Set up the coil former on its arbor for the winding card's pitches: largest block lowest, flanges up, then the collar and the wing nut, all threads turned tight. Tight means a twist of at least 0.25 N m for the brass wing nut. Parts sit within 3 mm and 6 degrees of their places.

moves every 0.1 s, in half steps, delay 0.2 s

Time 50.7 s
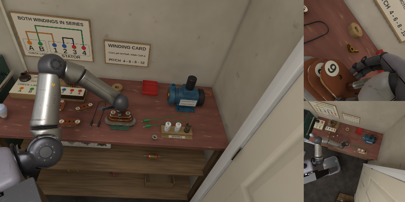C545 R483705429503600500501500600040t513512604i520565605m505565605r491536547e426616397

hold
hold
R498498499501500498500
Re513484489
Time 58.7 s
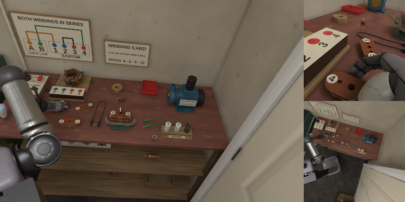C545 R397725452499576564600501501052t513507604i520572605m505572605r492534555e391628392

hold
hold
R498500499501500498500t500509500i500491500m500492500
Rt500512500i500488500m500488500
Rt500512500i500488500m500488500
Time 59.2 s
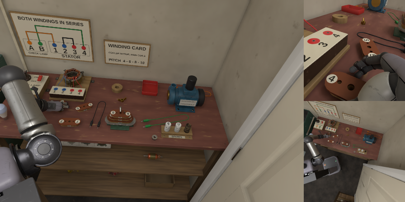C545 R397725452499576564600501501052t513507604i520572605m505572605r492533555e391628392

Rt500511500i500489500m500489500
Rt500506499i499497499m500500499r500501499
Rt501514497i499493498m500498498r500500498
Rt502522494i498490497m500496497r500500497
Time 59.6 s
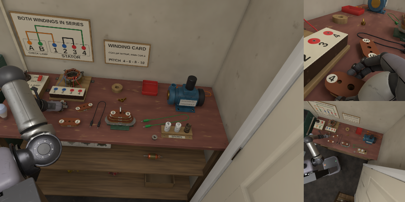C545 R397726452499577564600500501035t513514605i521563606m505560606r492533555e391629392

R501498498t501520495m500494498r500500498
R505480497500502500500t501522494i498486497m500491497r500500498
R514460494500508500500t501518496i499487498m500493498r500500498
R537436488502520499500t501514497i499488498m500495499r500500498
